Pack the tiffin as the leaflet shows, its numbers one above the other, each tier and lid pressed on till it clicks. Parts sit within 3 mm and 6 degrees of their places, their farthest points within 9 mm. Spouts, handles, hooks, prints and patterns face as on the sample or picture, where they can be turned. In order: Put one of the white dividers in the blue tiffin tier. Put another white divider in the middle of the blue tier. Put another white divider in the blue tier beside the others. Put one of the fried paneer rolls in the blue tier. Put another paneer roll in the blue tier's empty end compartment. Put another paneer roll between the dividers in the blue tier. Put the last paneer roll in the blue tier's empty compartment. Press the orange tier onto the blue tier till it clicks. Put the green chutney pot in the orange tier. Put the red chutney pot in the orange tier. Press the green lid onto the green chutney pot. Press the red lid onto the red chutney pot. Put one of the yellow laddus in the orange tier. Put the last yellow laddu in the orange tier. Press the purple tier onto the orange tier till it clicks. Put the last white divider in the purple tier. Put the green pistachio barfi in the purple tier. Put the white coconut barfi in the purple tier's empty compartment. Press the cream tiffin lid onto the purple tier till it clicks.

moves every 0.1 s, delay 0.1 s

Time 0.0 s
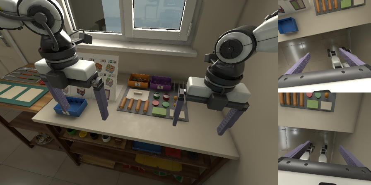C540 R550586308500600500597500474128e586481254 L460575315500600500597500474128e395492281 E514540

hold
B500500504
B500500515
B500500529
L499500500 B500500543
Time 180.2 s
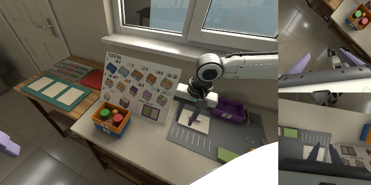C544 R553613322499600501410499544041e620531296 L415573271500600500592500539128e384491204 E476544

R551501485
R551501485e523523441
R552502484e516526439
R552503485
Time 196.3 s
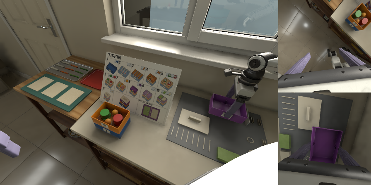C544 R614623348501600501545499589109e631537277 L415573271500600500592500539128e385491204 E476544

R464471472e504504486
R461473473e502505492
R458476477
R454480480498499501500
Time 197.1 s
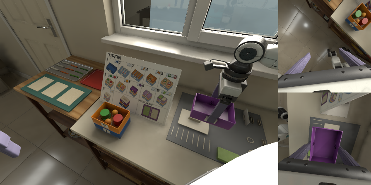C544 R573602329501600500545500589109e629535282 L415573271500600500592500539128e384491204 E476544

R447494492
R447493493
R446493494e467485539
R446494493e462485538
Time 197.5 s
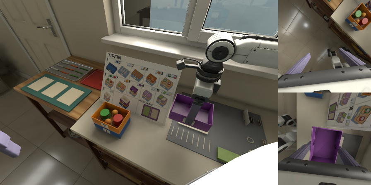C544 R549599326501600499545500590109e616530300 L415573271500600500592500539128e385491204 E476544

R447493493e459488535
R447494493e455489532
R447494495
R447495497
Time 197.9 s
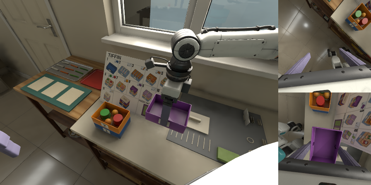C544 R526597323501600499545500589109e596524315 L415573271500600500592500539128e385491204 E476544

R447498500
R447502505
R449507511e450498512
R451510516
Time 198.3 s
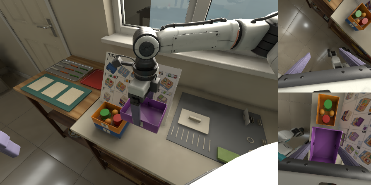C544 R502597324501600499545501589109e573523324 L415573271500600500592500539128e385491204 E476544

R452512520
R453515523501499500500
R455515524
R458515522
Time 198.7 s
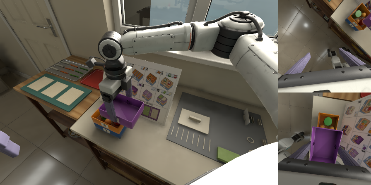C544 R483602332502600499544501590109e556526325 L415573271500600500592500539128e385491204 E476544

R471518516
R485519510
R495512506
hold
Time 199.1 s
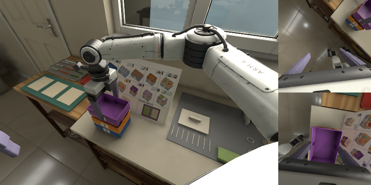C544 R469610339502600499544500590109e541532323 L415573271500600500592500539128e385491204 E476544

hold
hold
hold
hold
R501502501500500501500
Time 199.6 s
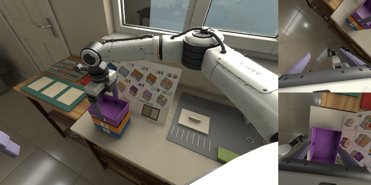C544 R469611339501600500544500590109e541532324 L415573271500600500592500539128e385491204 E476544

R501505501500499501500
R500507500
R500507500e498501500
R500505500e500500500
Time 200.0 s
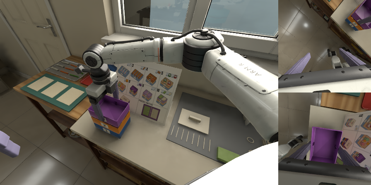C544 R469613339500600499543500590109e542534324 L415573271500600500592500539128e385491204 E476544

R500504500e501500500 Le501499501
R500506500
R500509500
R501512500
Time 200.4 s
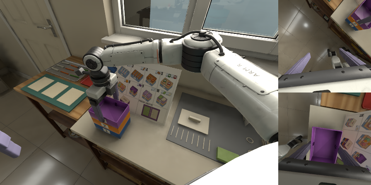C544 R469615340501600500543500590109e541534324 L415574271500600500592500539128e384491205 E476544

R501516501
R501519501
R501522500
hold
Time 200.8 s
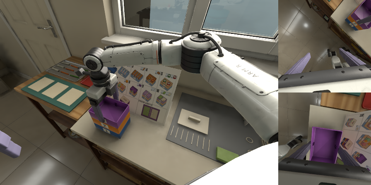C544 R469615340501600500543500590109e540535324 L415574271500600500592500539128e384491205 E476544

hold
R501516501
R501511501
R500505501
R500500501
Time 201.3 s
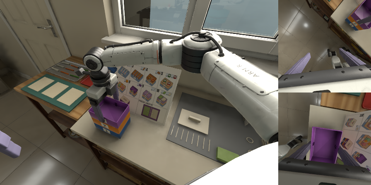C544 R469615339501600500543500590109e541535324 L415574271500600500592500539128e385491205 E476544

R500497501
R500494501
hold
hold
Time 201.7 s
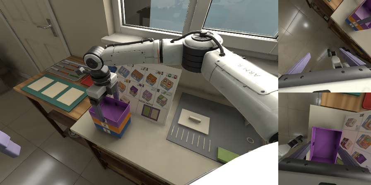C544 R470614339501600499543500590109e542534323 L415573271500600500592500539128e385491204 E476544

hold
hold
R500499499
R500502499
R500503500
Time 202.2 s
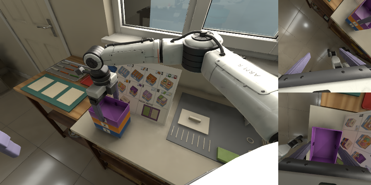C544 R469614339500600500543500590109e542534324 L415573271500600500592500539128e385491204 E476544

R500502500500500500510
hold
hold
hold
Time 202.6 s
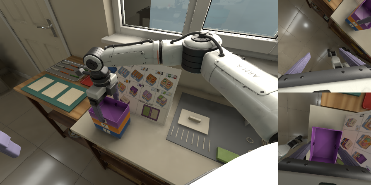C544 R469615339500600500543500590115e541535324 L415574271500600500592500539128e385491204 E476544

hold
hold
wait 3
R501501500
hold
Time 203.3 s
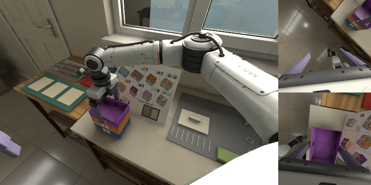C544 R469615339500600500543500590119e542535324 L415574271500600500592500539128e385491204 E476544

hold
hold
R500490500
R502478500500501500500e505485500
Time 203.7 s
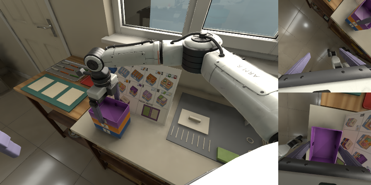C544 R470614339500600500543500590119e542534324 L415574271500600500592500539128e385491204 E476544

R509468500500504500500
R519462500500507500500
R532466502500511500500
R543477502500513500460
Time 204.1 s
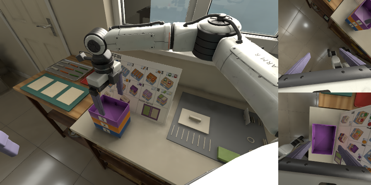C544 R478597339500600500553500585119e552525325 L415572271500600500592500539128e385490204 E476544

R550489502499513500460e548491501
R553496503499513499460e551493497
R554501503500513499500
R553503502500513499500
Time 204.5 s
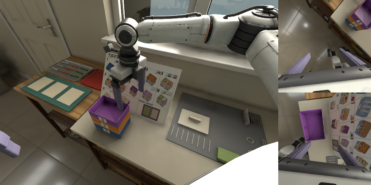C544 R501595340500600501569500573104e574523323 L415573271500600500592500539128e385491204 E476544

R553503502499513500460
R554503503499513500460
R554503503500512499460
R553503502500512499473e541502478
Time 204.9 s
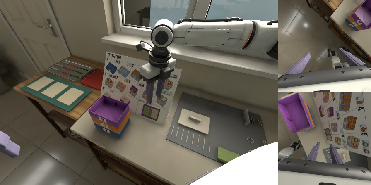C544 R522596341499600500581501559033e591525318 L415573271500600500592500539128e385491204 E476544

R552503502499513499500
R553503503499513499500
R554503503500512499500
R553503502500512500500
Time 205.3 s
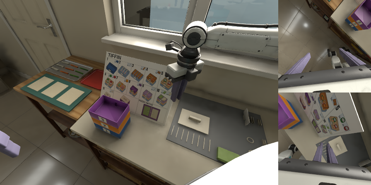C544 R546598342500600500591500542017e610528307 L415573271500600500592500539128e385491204 E476544

R553503503500513500500
R553503503500513499500
R553503503500512499500
R553503503500512499500
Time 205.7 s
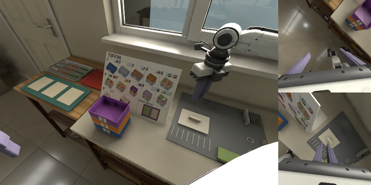C544 R573599343499600500598501522017e625533288 L415573271500600500592500539128e385491204 E476544

R553503502500513499500
R553503502500513499500
R553504503500513500500
R553506503500513500500
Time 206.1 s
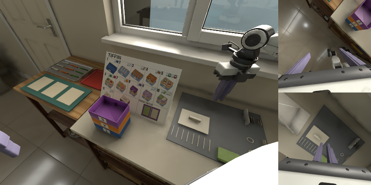C544 R597601344499600500600501502017e631536276 L415573271500600500592500539128e385491204 E476544

R552510503500513499500e505507483
R551514503500513499500e504507487
R549519503500513499500e503503490
R548524502500513499500e502501493
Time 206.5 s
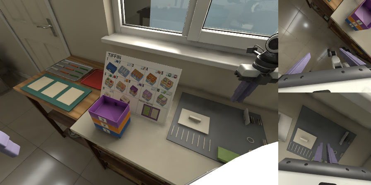C544 R617605344499600500599501484017e633538271 L415573271500600500592500539128e385491204 E476544

R546527502500512499500e500502498
R544528503500512500500
R543528504501512500500
R541528502501512499500
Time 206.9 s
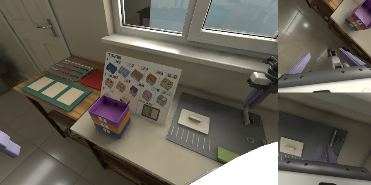C544 R640620345499600500593501463017e633539272 L415573271500600500592500539128e385491204 E476544

R528526501500508499500
R514523502500504499500
R506513502
hold
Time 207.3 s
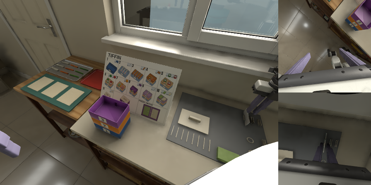C544 R649629345500600499589500455017e631538277 L415573271500600500592500539128e385491204 E476544

R499500500
hold
hold
R500500500
R500504499
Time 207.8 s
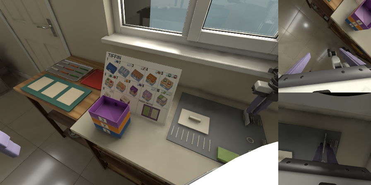C544 R648629346500600500590500455017e631538276 L415573271500600500592500539128e385491204 E476544

R500512499501501500500
R499517500
R500517500
R500515500
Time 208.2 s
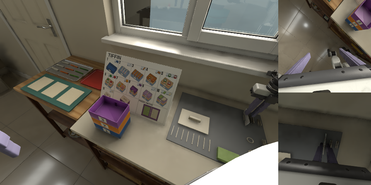C544 R648634345500600500589500455017e631538278 L415573271500600500592500539128e385491204 E476544

R500512500
R501508500
hold
R500501500
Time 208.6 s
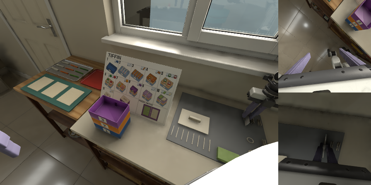C544 R648639345500600500589500455017e630538281 L415573271500600500592500539128e385491204 E476544

R500500500500500500484
hold
hold
hold
hold
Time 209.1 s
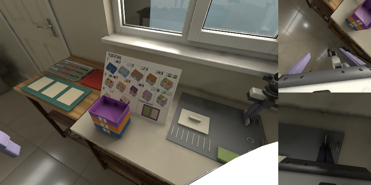C544 R648639345500600500589500455002e630538281 L415573271500600500592500539128e385491204 E476544

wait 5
R499500500
hold
hold
R500492500
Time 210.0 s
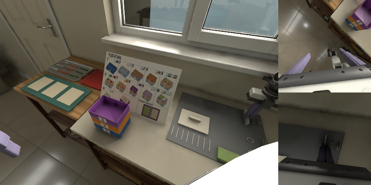C544 R648639345500600500589500455002e630538280 L415573271500600500592500539128e385491204 E476544

R497484500
R484483496
R471484491
R461484488
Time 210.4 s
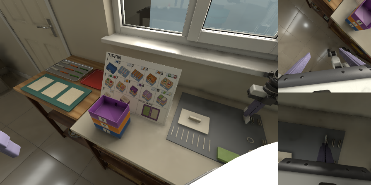C544 R641632344500600501589500455002e633538273 L415573271500600500592500539128e385491204 E476544

R455484486500500500500
R453485485
R452485485500499500500
R450486487
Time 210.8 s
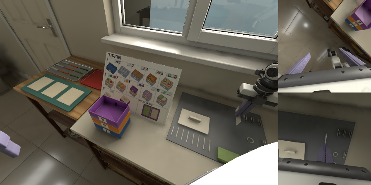C544 R624626338501600502589500455002e634538267 L415573271500600500592500539128e385491204 E476544

R450486489500500501500
R450486492e498502506
R450486494e497501513
R449486496e495499518
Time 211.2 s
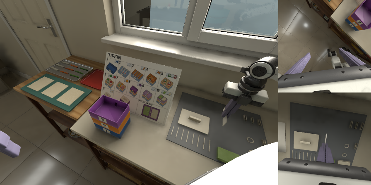C544 R599618334502600503589500455002e634538268 L415573271500600500592500539128e385490204 E476544

R449487496500499500500
R449487497
R449487497
R450487497500500501500
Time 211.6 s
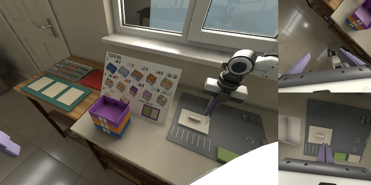C544 R576612333502600503590499456002e630536281 L415573271500600500592500539128e385490204 E476544

R450487498
R450487498501500500500
R449487498
R449487497e469489536
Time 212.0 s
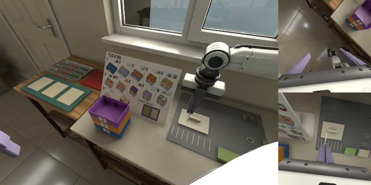C544 R556607332502600504590500456002e622534293 L415573271500600500592500539128e385490204 E476544

R450487497e466488534
R450487498e462488532
R450487498e460488529
R449487499501499500500
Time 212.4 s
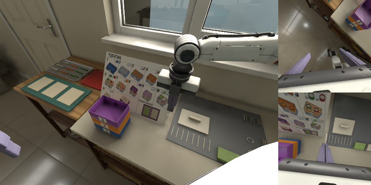C544 R533601331503600504590499456002e607529309 L415573271500600500592500539128e385490204 E476544

R449488499
R449489500
R449492502501500501500
R449496504e451494512
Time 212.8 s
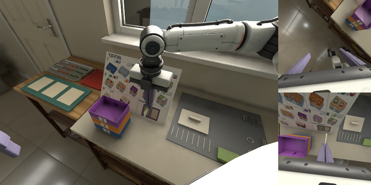C544 R508596332503600505590499456002e580524322 L415573271500600500592500539128e385490204 E476544

R449498506e451494508
R449501509501499500500
R449504511
R450505512
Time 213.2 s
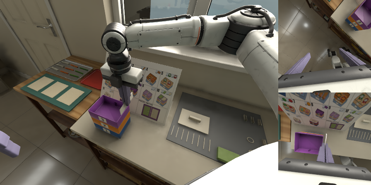C544 R485596335504600505590499457002e557523325 L415573271500600500592500539128e385490204 E476544

R454506511502500501500
R467511508
R482515505
R494511503
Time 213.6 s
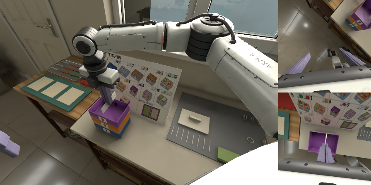C544 R470601339504600507590499457002e541527323 L415573271500600500592500539128e385490204 E476544

hold
hold
hold
R500500501
hold
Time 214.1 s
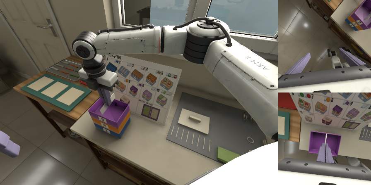C544 R469602339503600507590500457002e541528323 L415573271500600500592500539128e385490204 E476544

R500502500
R500506499
R499507498
R499505498
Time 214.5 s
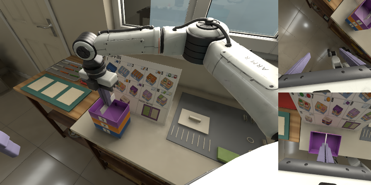C544 R469603339503600507590500457002e541528323 L415573271500600500592500539128e385490204 E476544

R499504498
R500505499
R500506500498499501500
R500508502494500502500
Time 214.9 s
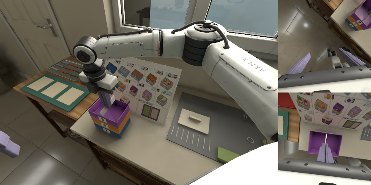C544 R469605339503600507590500457002e541529323 L415573271500600500592500539128e385490204 E476544

R501508502494500503500
hold
hold
hold
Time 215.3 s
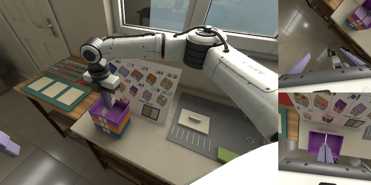C544 R469607339500600500590500457002e542532324 L415573271500600500592500539128e385490204 E476544

R500502500
R500504500e497499500
R501507500e498500499 Le499500500
R501510500e499502500
hold
